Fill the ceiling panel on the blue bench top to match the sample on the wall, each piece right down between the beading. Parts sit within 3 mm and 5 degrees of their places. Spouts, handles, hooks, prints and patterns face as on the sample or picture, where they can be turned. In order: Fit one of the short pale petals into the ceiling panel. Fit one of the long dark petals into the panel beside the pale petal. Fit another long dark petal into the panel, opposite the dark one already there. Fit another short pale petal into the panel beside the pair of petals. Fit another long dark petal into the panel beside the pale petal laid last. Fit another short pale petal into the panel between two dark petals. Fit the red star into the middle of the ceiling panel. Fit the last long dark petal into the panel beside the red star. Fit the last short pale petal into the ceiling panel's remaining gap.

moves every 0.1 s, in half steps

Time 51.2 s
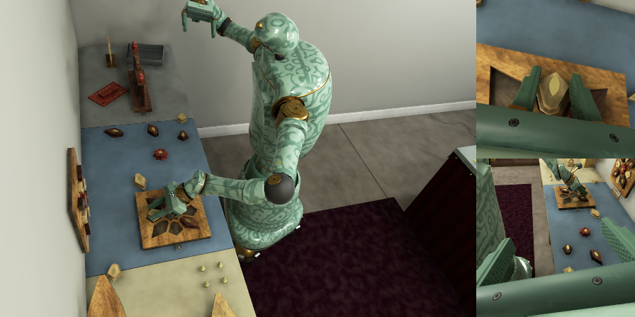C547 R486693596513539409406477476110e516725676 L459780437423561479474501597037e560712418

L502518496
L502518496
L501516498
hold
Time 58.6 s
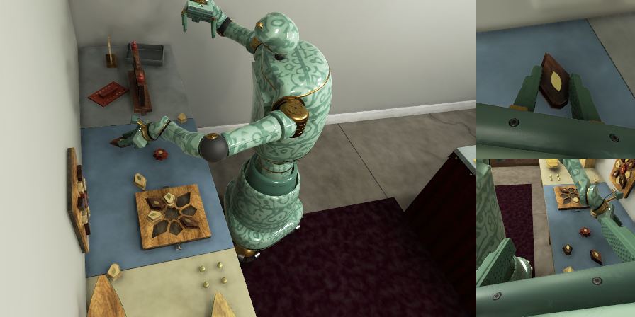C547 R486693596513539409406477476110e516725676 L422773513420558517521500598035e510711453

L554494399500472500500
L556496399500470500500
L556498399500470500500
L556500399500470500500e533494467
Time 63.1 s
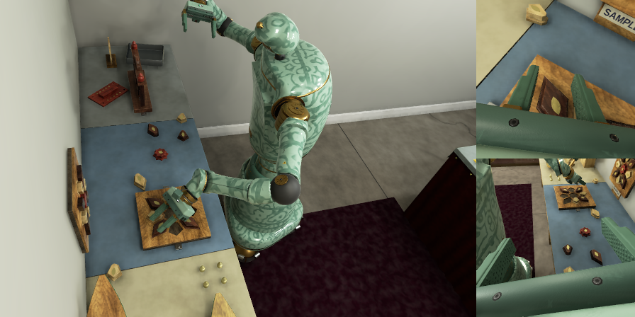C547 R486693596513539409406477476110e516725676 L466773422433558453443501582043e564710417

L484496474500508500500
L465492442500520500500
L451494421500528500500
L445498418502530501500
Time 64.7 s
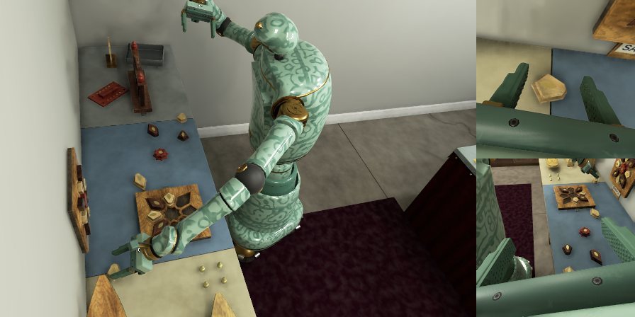C547 R486693596513540409406477476110e515725676 L439779386420559488485500599067e538713426

L499510497499502502500
hold
hold
hold
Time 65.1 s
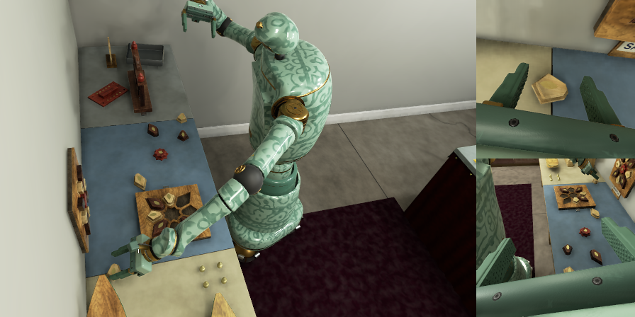C547 R486693596513539409406477476110e516725676 L439780386420558489486500599067e538715427

L496516495
L491530495501502498500
L490534497
L494530495500502500492
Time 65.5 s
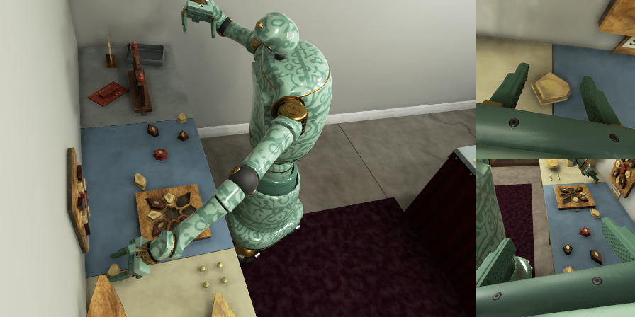C547 R486693596513539409406477476110e516725676 L437784386420559490487500599067e534720429

L498520495
L499514497e495508506
hold
hold
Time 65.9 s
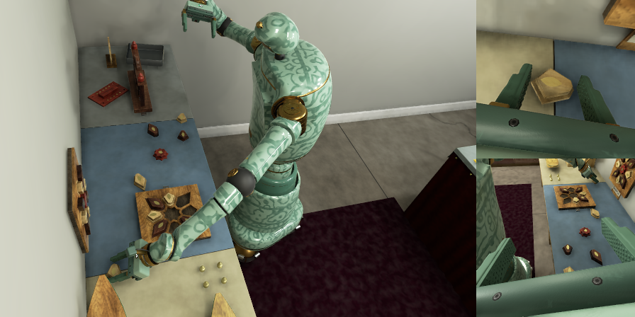C547 R486693596513539409406477476110e516725676 L437787386420559490488500599059e533724431

hold
L500504496500500500460
L500504496500500500460
L500504496500500500460
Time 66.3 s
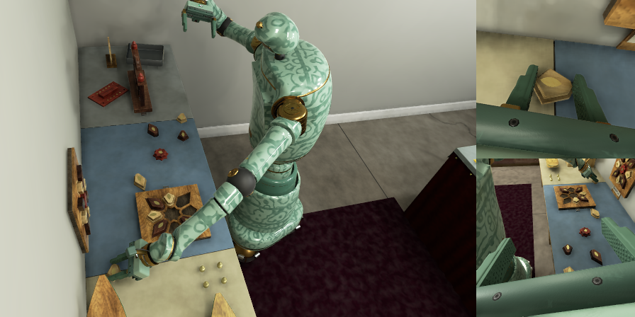C547 R486693596513539409406477476110e516725676 L437787386420559490488501599045e533724431

L500504496500500500490
L499504497500500500490
L499504497500500500490
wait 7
L500506496
hold
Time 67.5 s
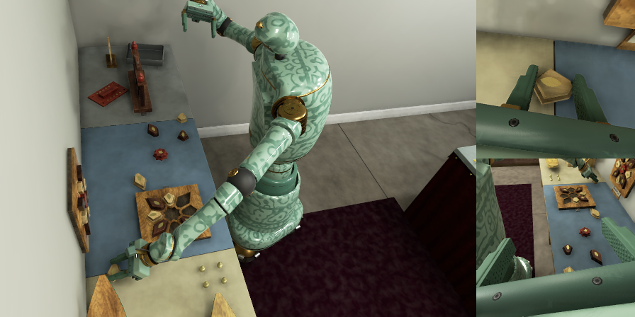C547 R486693596513539409406477476110e516725676 L437787386420559489488501599045e533724431

hold
L497506496
hold
L500508496e499504502
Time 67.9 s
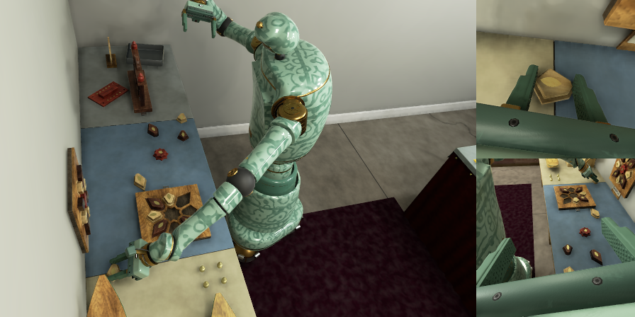C547 R486693596513539409406477476110e516725676 L437787386420559489488501599045e533724431

Le503508499
hold
L500510496e499506502
L500510496501500498500e501512503
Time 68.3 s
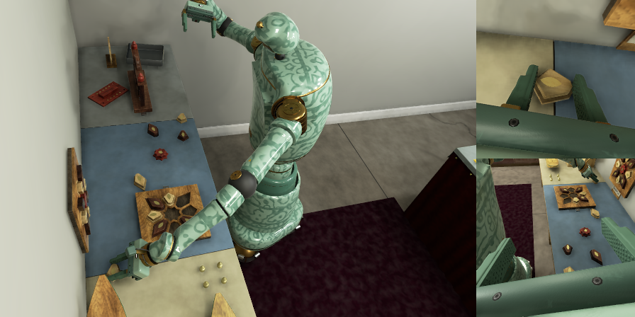C547 R486693596513539409406477476110e516725676 L437787386420559489488501599045e535727430

Le498512504
L500512496
Le495510506
hold
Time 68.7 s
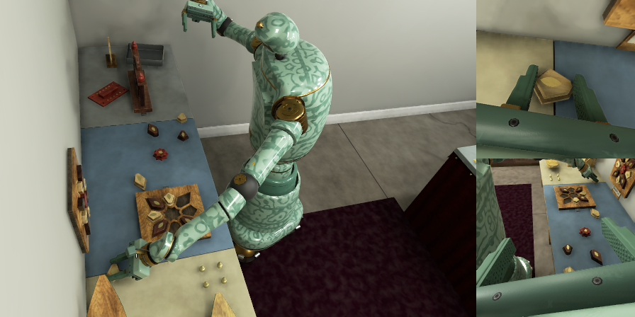C547 R486693596513539409406477476110e516725676 L437786386420558489487501599045e537730430

Le494512508
L500514496
Le493514510
L501514498e493518510
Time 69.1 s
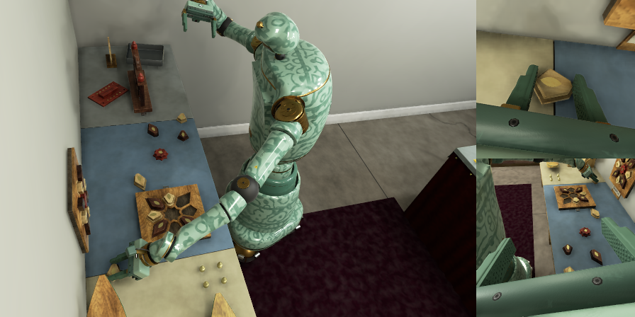C547 R486693596513539409406477476110e516725676 L437786385419558489487501599045e537733431

Le493518510
L501516498501502498500
Le486514513
L498516499e487520516
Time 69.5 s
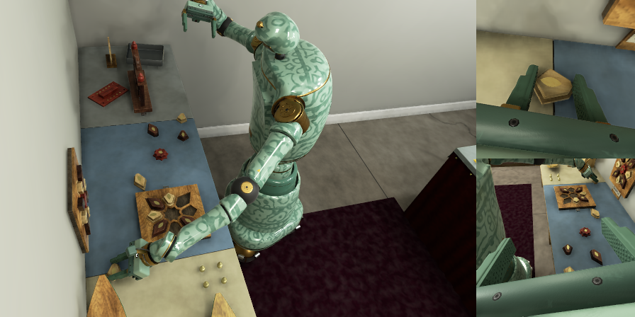C547 R486693596513539409406477476110e516725676 L437786385419558489488501599045e538736432

Le487518516
L498516499e485516517
L498514499e487514516
L500502500504502497500e495508506
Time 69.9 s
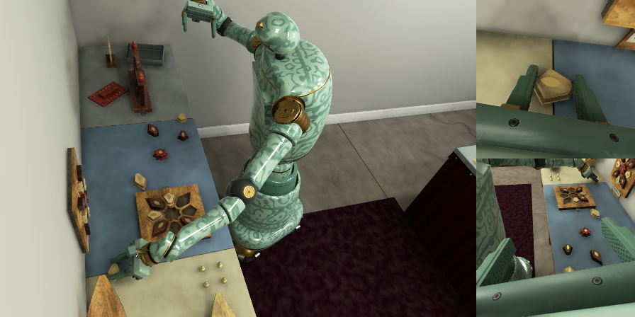C547 R486693596513539409406477476110e516725676 L437786385419558489487502599045e537740434

L502484501e512502495
L513462509500498500500
L531452523
L550460543500496500500
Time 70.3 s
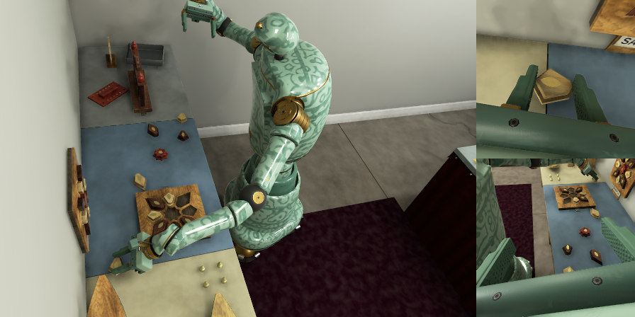C547 R486693596514539409406477476110e515725676 L440778388420559488486502599045e548741429

L563470557502494501500
L572480566502494501500
L574486567502494501500e583474478
L575494568502494501500e574472484
